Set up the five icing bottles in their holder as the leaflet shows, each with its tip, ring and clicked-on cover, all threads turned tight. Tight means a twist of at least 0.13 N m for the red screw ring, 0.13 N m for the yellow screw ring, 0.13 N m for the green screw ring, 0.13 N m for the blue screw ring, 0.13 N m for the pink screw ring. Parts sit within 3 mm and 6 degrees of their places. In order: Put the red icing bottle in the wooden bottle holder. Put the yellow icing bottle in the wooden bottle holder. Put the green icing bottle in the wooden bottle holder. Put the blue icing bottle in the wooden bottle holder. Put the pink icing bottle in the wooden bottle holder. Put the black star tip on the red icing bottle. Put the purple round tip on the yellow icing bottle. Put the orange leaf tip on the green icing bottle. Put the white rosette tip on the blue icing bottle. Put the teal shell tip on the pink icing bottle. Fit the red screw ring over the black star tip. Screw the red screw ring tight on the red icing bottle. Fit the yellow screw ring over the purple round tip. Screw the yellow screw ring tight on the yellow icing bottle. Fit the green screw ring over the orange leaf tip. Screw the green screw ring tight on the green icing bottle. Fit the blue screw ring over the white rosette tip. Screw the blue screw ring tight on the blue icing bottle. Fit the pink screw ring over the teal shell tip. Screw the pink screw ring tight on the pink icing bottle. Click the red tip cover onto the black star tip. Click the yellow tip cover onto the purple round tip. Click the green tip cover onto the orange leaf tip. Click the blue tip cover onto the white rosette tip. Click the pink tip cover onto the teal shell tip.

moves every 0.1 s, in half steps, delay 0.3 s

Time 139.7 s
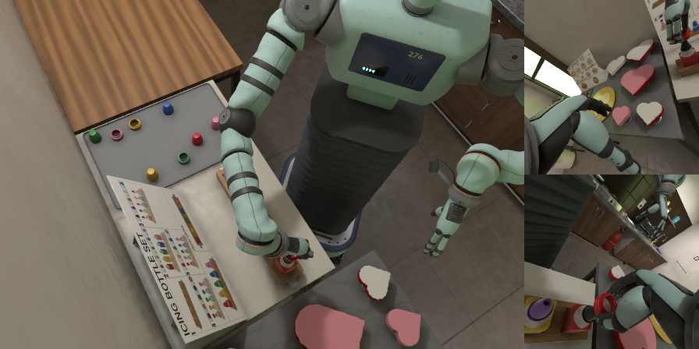C564 R534744318500600500600500498029t511518604i517561605m503560605e498706387 L615723327500600500530500595081t513510603i518411604m503410605e694660346

hold
R498498504
Rt504528490
hold
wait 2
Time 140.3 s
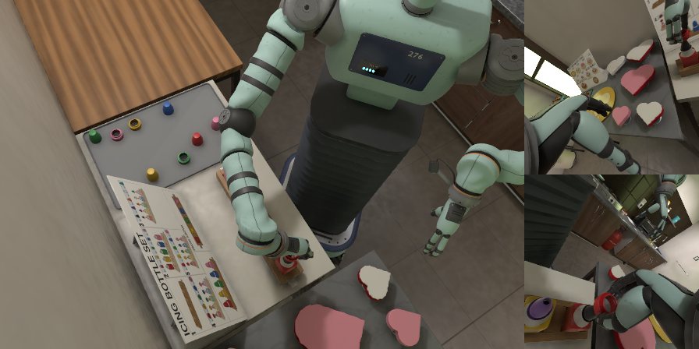C564 R534745318500600500600500498029t511518604i517561605m503560605e498706387 L615723327500600500530500595081t513510603i518411604m503410605e694660346

hold
hold
R496510504
R496524504
R498528504
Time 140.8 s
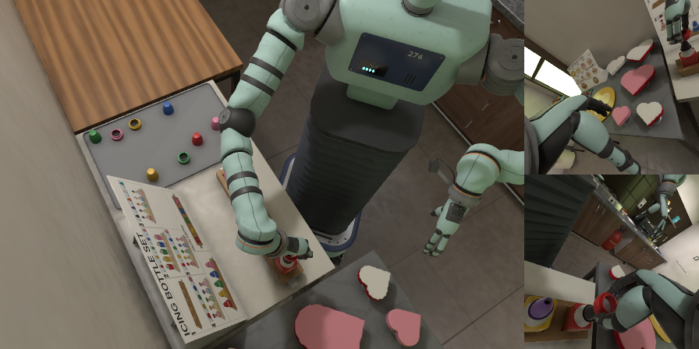C564 R534745318500600500600500498029t512518604i517561605m503560605e498706387 L615723327500600500530500595081t513510603i518411604m503410605e694660346

R498530502
R500526502
R500520504
R498514504
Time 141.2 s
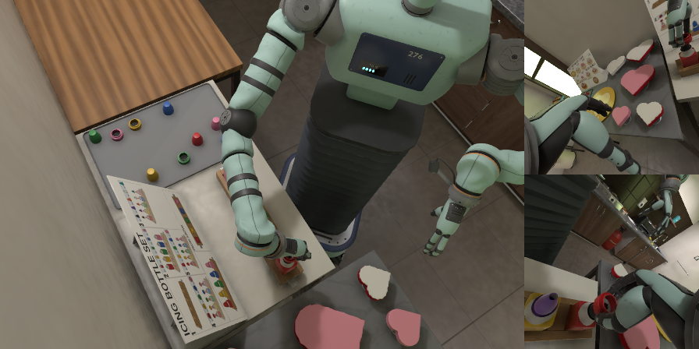C564 R533749318500600500600500498029t513518604i517561605m503560605e499707388 L615723327500600500530500595081t513510603i518411604m503410605e694660346

R498510502
R500504502
hold
hold
